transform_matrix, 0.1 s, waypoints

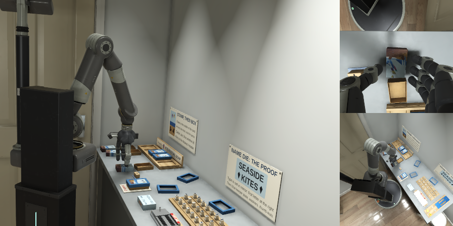R 366 -144 62, 2 2 -100, 79 61 3, 65, tips 0 -45 176, 30 43 178, 0 43 178, -30 43 178. Base. Camera -1189 -888 658, 94 30 -18, 32 -94 7
matrix: -0.610 0.792 0.020 0.366 0.793 0.609 0.018 -0.144 0.002 0.027 -1.000 0.062; gripper: 0.065; thumb: 0.000 -0.045 0.176; index: 0.030 0.043 0.178; middle: 0.000 0.043 0.178; ring: -0.030 0.043 0.178
base: 0.000 0.000 0.000

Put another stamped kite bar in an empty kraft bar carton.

matrix: -0.608 0.794 0.019 0.366 0.794 0.607 0.019 -0.144 0.003 0.027 -1.000 0.047; index: 0.030 0.044 0.178
